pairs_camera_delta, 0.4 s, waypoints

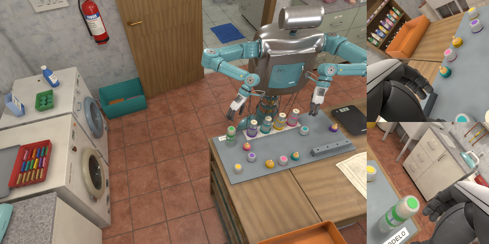R 297 -34 1292, 9 64 77, -82 48 -30, 48, tips 15 15 124, 21 78 126, 4 78 126. L 712 -70 1273, 9 64 77, 31 -75 58, 48, tips 15 -16 125, 22 -78 125, 4 -78 125. Base. Camera 2063, -9 -64 -76

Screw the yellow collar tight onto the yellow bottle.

R: position x=-1 y=+0 z=+1 rotation rx=+0.0 ry=+0.0 rz=+0.0 grip=-1 thumb thumb_x=+0 thumb_y=+0 thumb_z=+0 index index_x=+0 index_y=+0 index_z=+0 middle middle_x=+0 middle_y=+0 middle_z=+0 | L: position x=-1 y=+0 z=+0 rotation rx=+0.0 ry=+0.1 rz=+0.0 grip=-1 thumb thumb_x=+0 thumb_y=+0 thumb_z=+0 index index_x=+0 index_y=+0 index_z=+0 middle middle_x=+0 middle_y=+0 middle_z=+0 | base forward=-28 left=-64 turn_left=+5.9
